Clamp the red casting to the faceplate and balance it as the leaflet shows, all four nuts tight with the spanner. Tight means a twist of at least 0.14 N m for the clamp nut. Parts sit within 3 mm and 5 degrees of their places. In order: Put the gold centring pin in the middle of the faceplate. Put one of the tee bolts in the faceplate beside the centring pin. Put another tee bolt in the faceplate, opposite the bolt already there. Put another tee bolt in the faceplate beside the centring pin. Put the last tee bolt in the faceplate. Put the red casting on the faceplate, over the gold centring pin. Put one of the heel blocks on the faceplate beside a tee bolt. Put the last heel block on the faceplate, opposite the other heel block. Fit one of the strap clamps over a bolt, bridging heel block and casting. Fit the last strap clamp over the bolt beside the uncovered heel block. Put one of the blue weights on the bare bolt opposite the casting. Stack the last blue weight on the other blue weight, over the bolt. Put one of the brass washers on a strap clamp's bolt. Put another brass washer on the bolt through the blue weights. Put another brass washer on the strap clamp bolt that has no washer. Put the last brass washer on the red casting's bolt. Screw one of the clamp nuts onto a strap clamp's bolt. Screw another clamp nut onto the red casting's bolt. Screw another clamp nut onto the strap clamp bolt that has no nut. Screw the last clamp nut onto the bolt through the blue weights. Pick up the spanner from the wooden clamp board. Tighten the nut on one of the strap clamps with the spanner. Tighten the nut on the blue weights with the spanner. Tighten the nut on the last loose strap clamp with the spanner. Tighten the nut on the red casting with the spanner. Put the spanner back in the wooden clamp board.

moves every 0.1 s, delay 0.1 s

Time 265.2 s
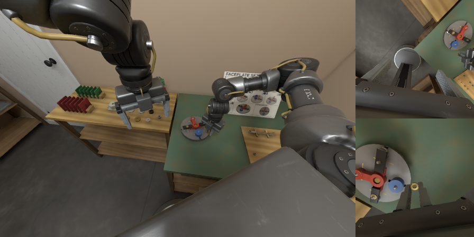C549 R547646347500600500572500431018e602553345 L478573311500600500592500540110e429482273

R468509516
R483514509
R494511503501500500500
hold
hold
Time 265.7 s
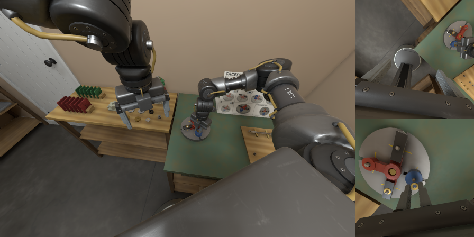C549 R533650355500600500572500431018e588556351 L478573311500600500592500540110e429482273

hold
R500500500
R501501501
R502501502
R503502502
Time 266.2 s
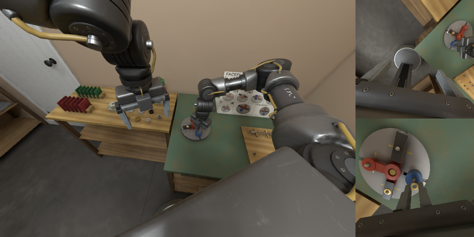C549 R533650355500600500572500431018e588556351 L478573311500600500592500540110e429482273

R503502502
R502502502
R502502503
R502503502
R501504501
